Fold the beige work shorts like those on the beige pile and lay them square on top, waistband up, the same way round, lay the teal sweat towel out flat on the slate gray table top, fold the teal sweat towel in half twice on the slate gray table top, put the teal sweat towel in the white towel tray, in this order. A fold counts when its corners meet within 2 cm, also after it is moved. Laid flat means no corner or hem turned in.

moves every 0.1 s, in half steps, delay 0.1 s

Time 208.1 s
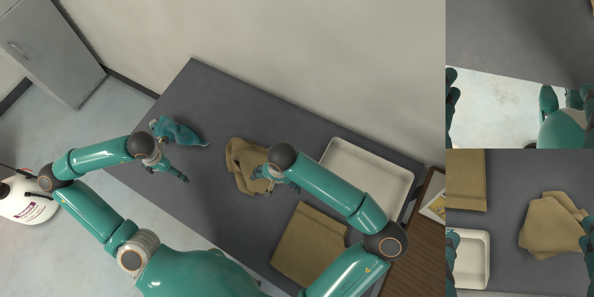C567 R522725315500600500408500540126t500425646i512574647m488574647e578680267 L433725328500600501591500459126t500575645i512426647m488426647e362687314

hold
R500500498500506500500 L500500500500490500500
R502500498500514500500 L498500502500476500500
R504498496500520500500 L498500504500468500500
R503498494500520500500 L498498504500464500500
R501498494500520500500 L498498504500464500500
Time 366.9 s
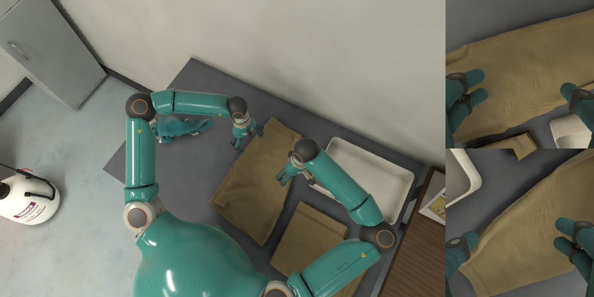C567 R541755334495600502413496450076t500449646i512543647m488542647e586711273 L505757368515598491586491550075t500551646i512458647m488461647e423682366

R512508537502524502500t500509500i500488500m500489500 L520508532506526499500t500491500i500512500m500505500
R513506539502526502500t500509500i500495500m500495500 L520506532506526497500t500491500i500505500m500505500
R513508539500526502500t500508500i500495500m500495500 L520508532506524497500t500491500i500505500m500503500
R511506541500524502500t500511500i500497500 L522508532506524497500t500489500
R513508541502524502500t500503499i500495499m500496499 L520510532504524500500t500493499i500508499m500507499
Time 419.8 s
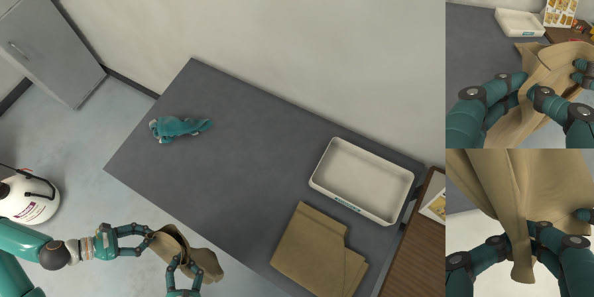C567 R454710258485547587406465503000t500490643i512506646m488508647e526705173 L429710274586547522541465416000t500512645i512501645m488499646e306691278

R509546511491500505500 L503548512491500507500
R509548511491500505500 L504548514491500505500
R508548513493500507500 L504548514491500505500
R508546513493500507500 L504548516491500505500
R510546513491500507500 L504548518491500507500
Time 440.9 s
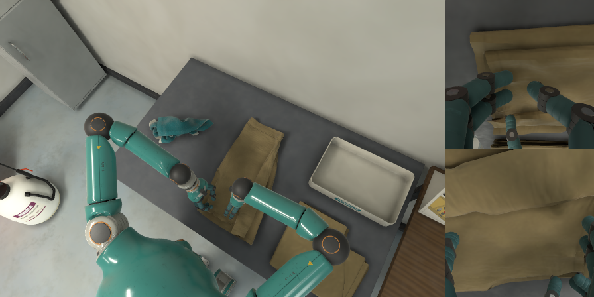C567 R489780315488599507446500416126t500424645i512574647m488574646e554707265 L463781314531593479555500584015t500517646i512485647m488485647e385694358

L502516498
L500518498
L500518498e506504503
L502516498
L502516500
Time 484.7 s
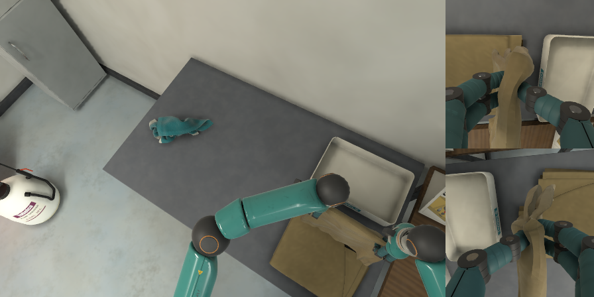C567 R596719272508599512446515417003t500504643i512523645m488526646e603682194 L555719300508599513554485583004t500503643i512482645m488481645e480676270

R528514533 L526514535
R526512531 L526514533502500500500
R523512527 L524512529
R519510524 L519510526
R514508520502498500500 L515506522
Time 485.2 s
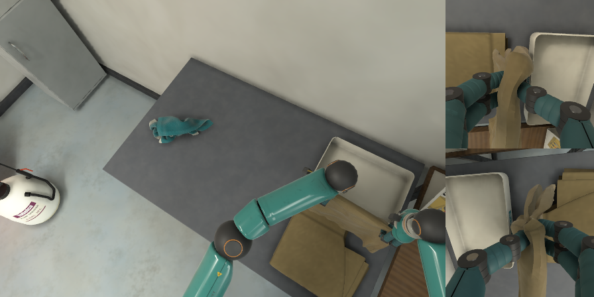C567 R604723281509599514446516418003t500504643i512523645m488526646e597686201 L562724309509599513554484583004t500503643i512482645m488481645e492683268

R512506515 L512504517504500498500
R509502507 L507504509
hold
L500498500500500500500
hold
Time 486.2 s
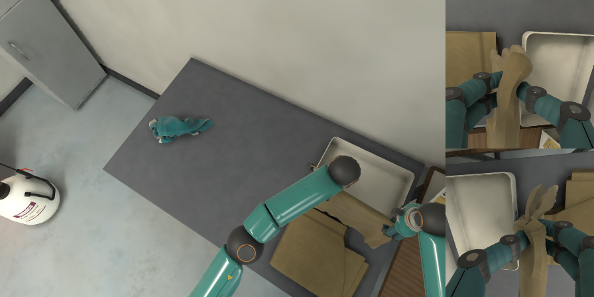C567 R606725285509599514447517417003t500504643i512523645m488526646e594688205 L565725313510598515554482583004t500503643i512482645m488481645e498686266

hold
hold
R498506500502500500500 L498506500
R498512498 L498512498502500500500
R498516498502500498500 L498516498
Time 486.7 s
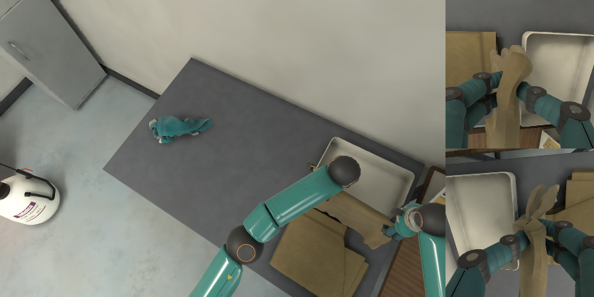C567 R606725285509598515446518417003t500504643i512523645m488526646e595688204 L565725313510598515554482583004t500503643i512482645m488481645e497686266

R498518498 L496518498502500498500
R498520498502500500500 L496520498502500498500
R496522498502500500500e515500486 L496522498
R498522496502500500500 L498522498502500498500m500518493
R498520496504500498500 L496522496504500498500i500521492
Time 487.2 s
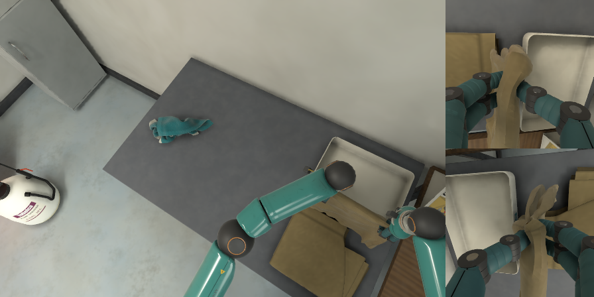C567 R605731284511598516447519418003t500504643i512523645m488526646e599690202 L564731313511598516553481582004t500503643i512482645m488481645e492686270

R497522494506500497500 L493520495506500497500
R495520495507500495500 L495520493506500497500
R495518491507500495500 L495518491507500495500e469486508
R494520487507500495500 L491520489507500495500
R492520487507500495500 L490518487507500495500
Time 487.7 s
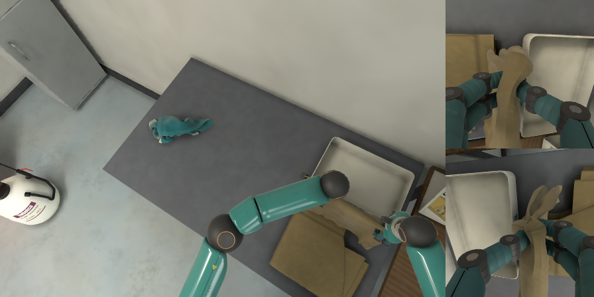C567 R604737283514597521447526419003t500504643i512523645m488525646e605690197 L563737311513597521552475581004t500503643i512483645m488481645e485685273

R490520485507500495500 L490520485507500495500
R490518483507500495500 L490518485507500495500
R490518483507498495500 L490518483507500495500
R488516481508498497500 L488516479507500495500
R487516477508500497500i500479493 L485516478507500495500
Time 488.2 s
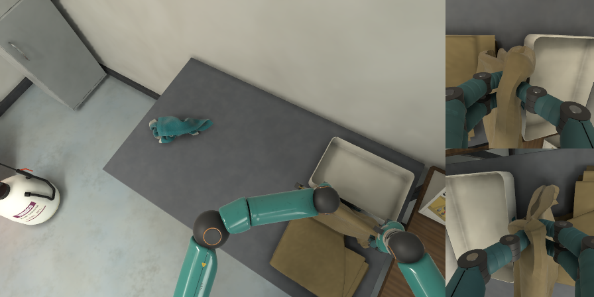C567 R602742279519594528449534421003t500504643i512523645m488525646e611691190 L561742307518594528551466579004t500503643i512483645m488481644e477682275

R485516476507500495500 L485514476507500495500
R483514474507500495500 L483514474507502495500
R483514472507500495500 L483514472507502495500
R480514470507500495500e511492477 L480514470507500495500
R480516470507500495500 L480514470507500495500
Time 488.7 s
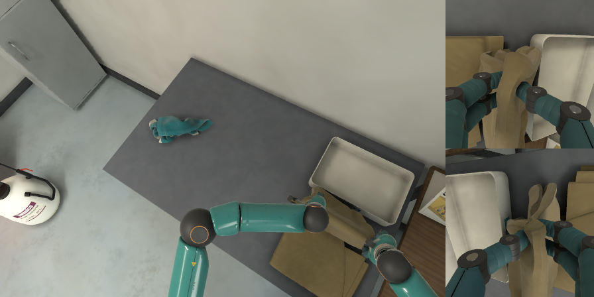C567 R597747271523590536451543424003t500504643i512523645m488525646e616690182 L556747300523590536549457576004t500503643i512483645m488481644e468679276

R482514470507500495500 L480516470507500495500t500475483
R483518472 L483518472
R483520472502500500500 L483520472502500498500e490492497
R480522470502500500500 L481520472
R480520470 L480520470502500500500
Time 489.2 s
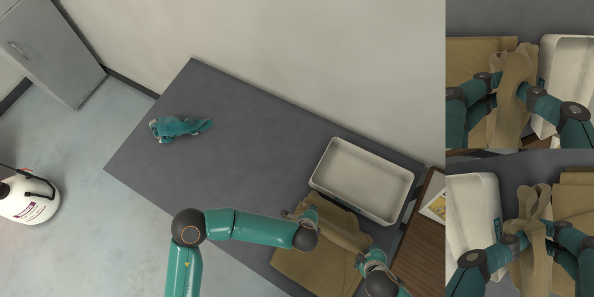C567 R592751264526588540452547426003t500504643i512523645m488525646e618691179 L551751293526588540548452574004t500503643i512483645m488482644e464677275

R480520470502500498500 L480522468502500500500
R480522470 L480522470
R480524470 L480522470
R483522472 L482522470502500498500
R483522472502500500500 L483522472
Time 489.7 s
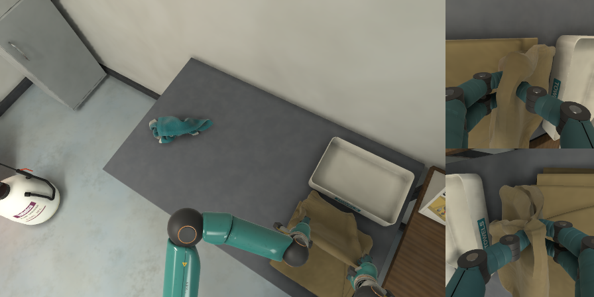C567 R587757256527587541452549427003t500504643i512523645m488525646e620692177 L546757284526587541548451573004t500503643i512483645m488482644e462677276

R483520474e502498496 L483522474
R485520476 L485520476
R485518476 L485520476e506498497
R485522476 L485520476
R485520476 L485518476
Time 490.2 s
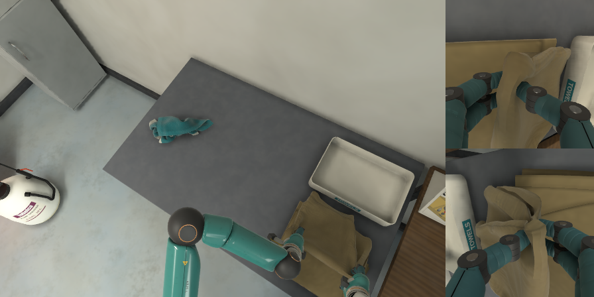C567 R583763249527587542452550427003t500504643i512523645m488525646e621693176 L541763277527587542547450573004t500503643i512483645m488482644e463678276

R483520476 L485520476
R485520478 L485520478
R486520480 L486518480
R488518479 L488518479
R488514481 L488516481
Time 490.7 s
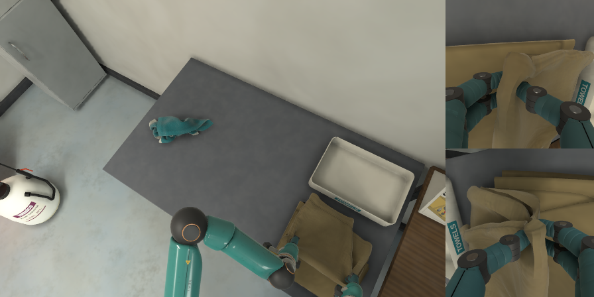C567 R579769243527587542452550427003t500504643i512523645m488525646e621696177 L537769271527587541547450573004t500503643i512483645m488482644e464680277

R490512485 L490514483
R490512487 L492510487
R493510489 L493508491
L495504495
L498502498502500500500
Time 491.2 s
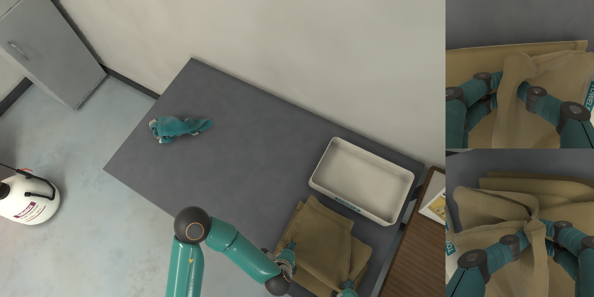C567 R576772239527587542452550427003t500504643i512523645m488525646e621697178 L535772267527587541547450573004t500503643i512483645m488482644e465682278

hold
hold
hold
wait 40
R496502496502500498500 L495502495502500500500e504496498
R489506493504500498500 L491506491504500498500e504498500
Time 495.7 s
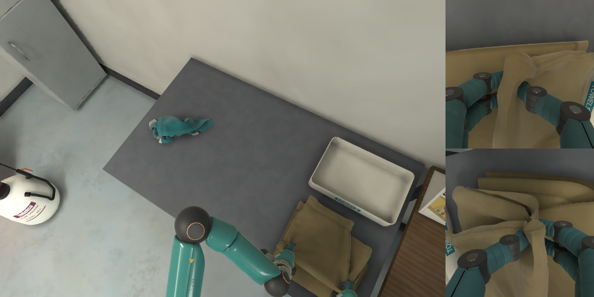C567 R576772239527587542452550427003t500504643i512523645m488525646e621698178 L535772267527587542547450573004t500503643i512483645m488482644e466682278

R487510491506500497500 L485508490504500498500e500502502
R485510492 L482510488504500498500e502504502
R485510490504498498500 L484510486504500498500
R487508489504498496500 L486508487504500498500
R491508489504500498500 L489508489504500498500
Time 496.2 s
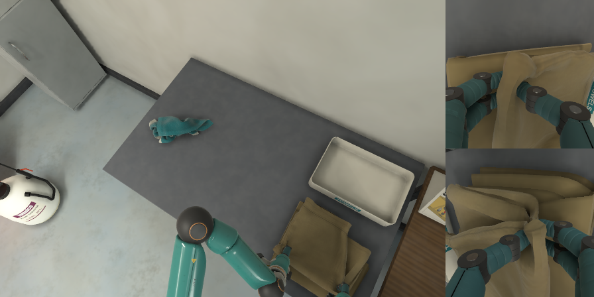C567 R572775236529584545454554429003t500504643i512523645m488525646e620700182 L531775264529584545546446571004t500503643i512483645m488482644e467683278

R491508491504500498500 L491508489
R493508491 L493508489502500498500
R493506491502500498500 L493506489504500498500
R493506491504500498500e493498511 L493506491
R489506493504500500500e486482516 L493506493502500500500
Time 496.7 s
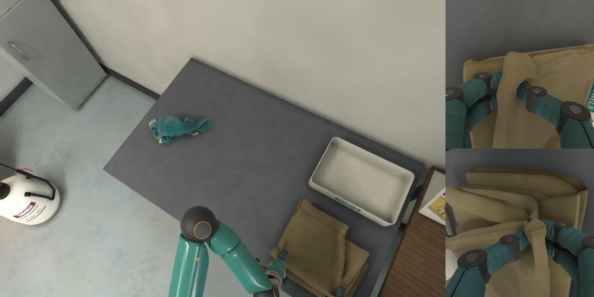C567 R570777234531583547455556430003t500504643i512523645m488525646e619702184 L529777261531582548545443569004t500503643i512483645m488482644e469685278

R472508499504496502500e450430538 L495504495502500498500
R474508499502494502500e411372547 L495502495502500498500e511496493
R504500496500500498500e387348529 L496502496e513492490
R521496493500506498500e416394508
R518496496e464458498
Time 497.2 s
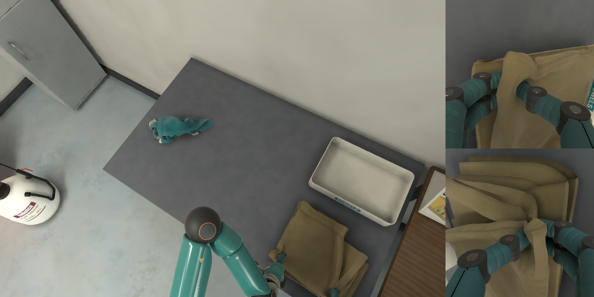C567 R567778233530581550457559431003t500504643i512523645m488525646e601678192 L527778260532581549544441568004t500503643i512482645m488482644e472685278

Re496492496
hold
L500500500502500500500
R500500500 L500500500
hold
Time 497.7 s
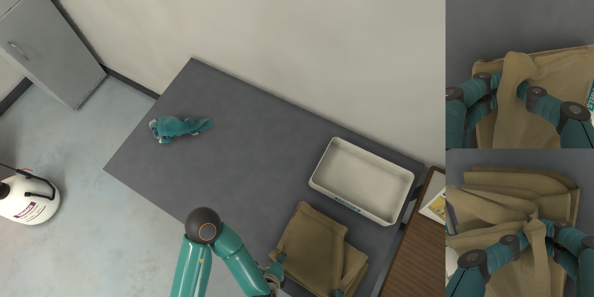C567 R569778232532581549456559432003t500504643i512523645m488525646e597673192 L527778260532581549544441568004t500503643i512482645m488482644e472685277

hold
hold
Re506506499
Rt500513490i500486496m500485495e510510499 L500500500498500500500t500484490i500514495m500511497
R500498500t500481503i500507501m500505501e514510496 L500498500t500515503i500490502m500489503
R500496500498500500500t500452505i500527502m500525502e513510494 Lt500542504i500468502m500468503
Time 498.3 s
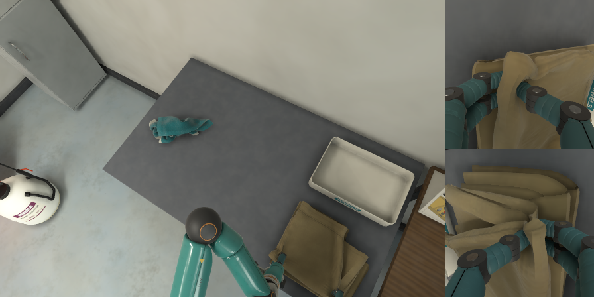C567 R569778232532581549456559432003t500504643i512523645m488525646e598674192 L527778260532581549544441568004t500503643i512482645m488482644e472685278

Rt500446504i500533501m500531501 L500498500t500549502i500462501m500463501
R502498500t500456500i500528500m500527499 L500498500t500540500i500467499m500466499
R500502500t500475497i500521499m500525498 L498504498498500502500t500523498i500470498m500470498
R500504500t500489497i500519498m500522497 Lt500510499i500472497m500472497
Rt500496499i500519498m500521497 L496508496496500502500t500504499i500472496m500472496
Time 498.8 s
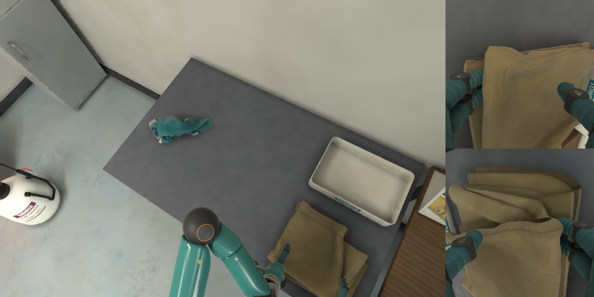C567 R569776233532581549456558432081t500447646i512546647m488546647e600674190 L528776260532581549544441568078t500553646i512458647m488458647e471683277

R500506496498500500500i500518498m500521497 L495508495i500471496m500471496
R500504496i500518497m500520497 L496510496i500472496m500472496
R500504498 L496510498i500473496m500474496
R500498502500500500500i500502499m500500501 L496510498498500502500i500475495m500475495
R500494502i500492501m500490502 L494512499i500476495m500477495
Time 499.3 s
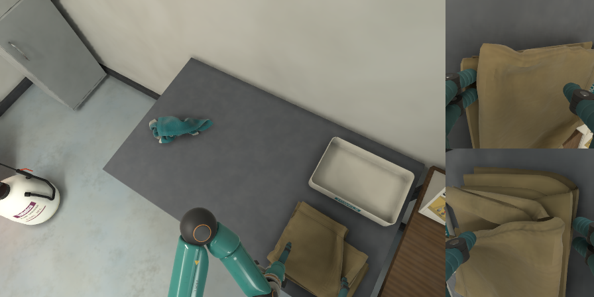C567 R569776232531582548456557431106t500443645i512565645m488568644e600674190 L528774260532582548544442569094t500557645i512446647m488445646e469681277

R500492502i500490502m500488502e507500493 L494512497
R500494502i500492502m500491501e511506493 L494508499m500509502
R500494500e513508492 L496506498m500518504
R500494500498500500500m500498501e513506492 L500498502i500498499m500519504
R500492500e509500493 L502492500500500500500i500515503
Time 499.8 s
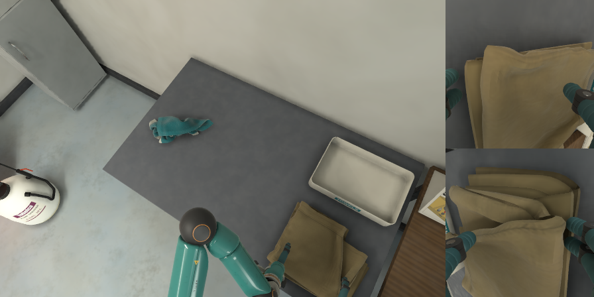C567 R569775232531582548455557431096t500443645i512556646m488556646e602674188 L527775260530583547545444569110t500557645i512426643m488434645e469682277

R500494500498500502500 L500494500i500518504
R500492500496500502500 L500492502494500503500i500514502
R500490502493500505500 L500488502493500505500i500507501
R500486502491500507500 L500486502491500505500
R502484502491500507500e513494474 L502484502491500505500
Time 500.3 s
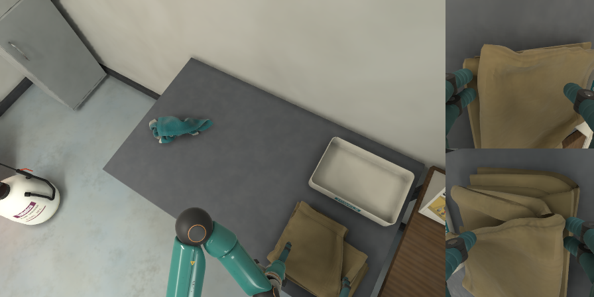C567 R569772232528585544454552428095t500443646i512556647m488556647e604672184 L527772260528585544547448571096t500557645i512443646m488444646e465679276

R502482504491500505500e519500476 L502482502491500507500
R502480502491500505500e516500478 L502478502491500507500
R502478502491502505500 L502476504491500505500
R500476504491500507500 L502476504491500505500
R502474504491500507500 L502476504491500505500e485484490
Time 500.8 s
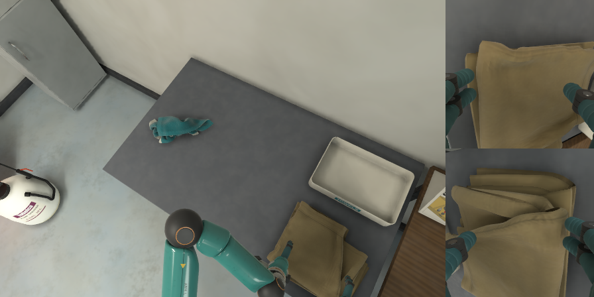C567 R570766233524590536451543424095t500443646i512556647m488556647e608671177 L528766261523590536549457576096t500557645i512444646m488444646e460675275

R504474504491500505500e512500481 L502474504491500507500
R509470505489500507500e520512480 L501470510489500507500
R517466506487500510500 L500466516487500508500
R527460507485500510500 L499460524485500510500
R535454508485500508500 L498454532485500510500
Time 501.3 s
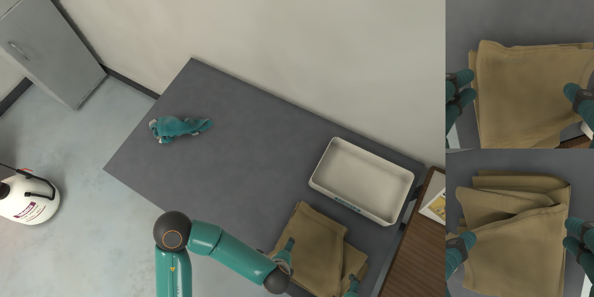C567 R572758234517595526448531420095t500443646i512556647m488556647e612672170 L528758263517595526552469580096t500557645i512444646m488444646e453672273

R543450509487500510500 L496452539487500510500
R550450510487500510500 L495450543487500510500
R553450510485500508500 L493448545485500510500
R552450510485500508500 L493450547485500508500
R547454509487500510500 L495456545487500510500
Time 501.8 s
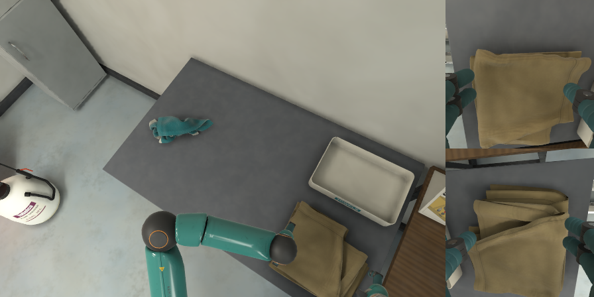C567 R584745236509599514446517417095t500443646i512556647m488556647e615673164 L527745273509599514553483583096t500557645i512444646m488444646e448673273

R545460507487500510500e498498502 L496462539487500510500
R537468506485500508500 L498468530487500510500
R525476507487500508500 L497476525487500508500
R513488505493500505500 L497488512493500505500
hold
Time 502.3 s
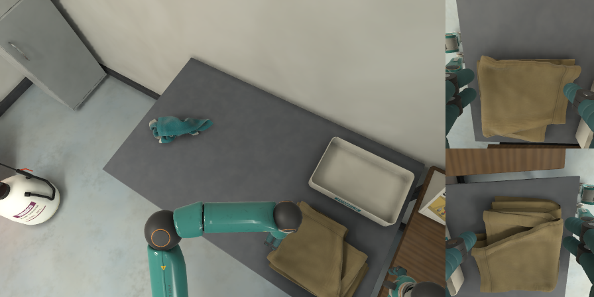C567 R595735238500600501446500416095t500443646i512556647m488556647e615673166 L525735283501600500554500584096t500557645i512444646m488444646e450674274

hold
L500500500
hold
B500501500
B501503500
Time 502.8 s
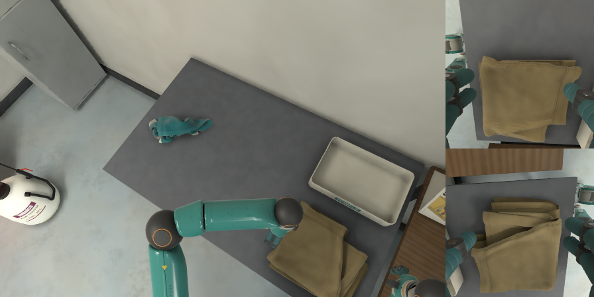C567 R595735238500600500446500416095t500443646i512556647m488556647e615673166 L525735283500600500554500584096t500557645i512444646m488444646e450674274

R500500500 B501505500
B502507500
B502509500
B502511500
B503513500
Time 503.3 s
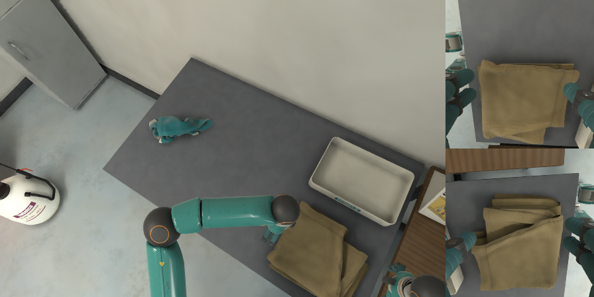C567 R593735240500600500446500416095t500443646i512556647m488556647e613673168 L523735285500600500554500584096t500557645i512444646m488444646e448674276

B504515500
B504517500
B504519500
B505521500
B505522500
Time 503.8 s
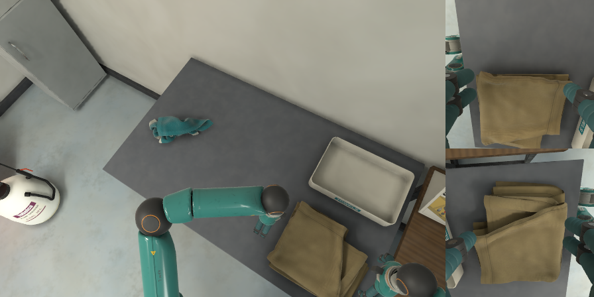C567 R586735247500600500446500416095t500443646i512556647m488556647e605673176 L516735292500600500554500584096t500557645i512444646m488444646e441674284

B505524500
B506526501
B506527501
B506528500
B507530500
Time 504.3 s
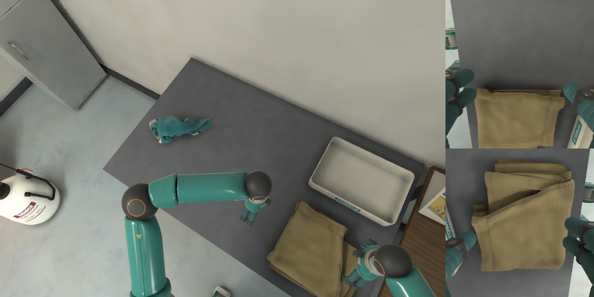C567 R575735258500600500446500416095t500443646i512556647m488556647e594673187 L506735302500600500554500584096t500557645i512444646m488444646e430674295

B508531500
B508532500
B507534500
B507535500
B508536500
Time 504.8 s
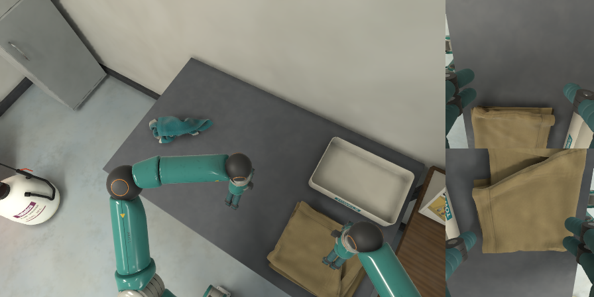C567 R563735271500600500446500416095t500443646i512556647m488556647e581673200 L493735315500600500554500584096t500557645i512444646m488444646e417674308

B509537500
B509537500
B509538501
B509539501
B509539500
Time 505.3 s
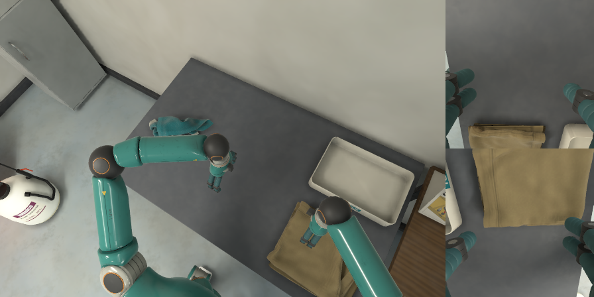C567 R549735285500600500446500416095t500443646i512556647m488556647e570673212 L480735329500600500554500584096t500557645i512444646m488444646e405674320

B509539500
B509540500
B509540500
B509540500
B509540500
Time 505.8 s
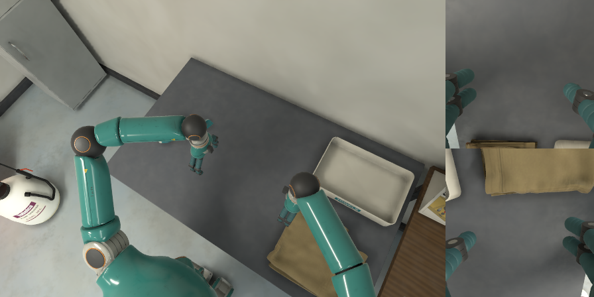C567 R532735302500600500446500416095t500443646i512556647m488556647e551673232 L462735347500600500554500584096t500557645i512444646m488444646e386674340

B509540500
B509540501
B509540501
B509539500
B509538500
